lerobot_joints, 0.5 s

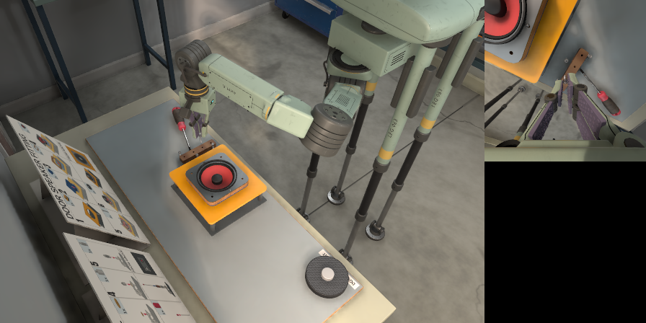R joints -37 110 75 106 67 98 -104, 646 -157 111, 0 0 -100, 50 -86 0, 8. Torso joints 607. Base. Camera 1056 568 921, -40 -52 -75, -79 61 0
{"j1.pos": -37.0, "j2.pos": 109.6, "j3.pos": 75.2, "j4.pos": 106.5, "j5.pos": 66.7, "j6.pos": 97.6, "j7.pos": -103.8, "grip.pos": 6, "t1.pos": 607.0, "forward.pos": 0.0, "left.pos": 0.0, "turn_left.pos": 0.0}

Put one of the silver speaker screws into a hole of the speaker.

{"j1.pos": -39.9, "j2.pos": 112.8, "j3.pos": 74.3, "j4.pos": 95.7, "j5.pos": 65.1, "j6.pos": 101.8, "j7.pos": -107.6, "grip.pos": 6, "t1.pos": 606.3, "forward.pos": -0.1, "left.pos": -0.1, "turn_left.pos": 0.0}
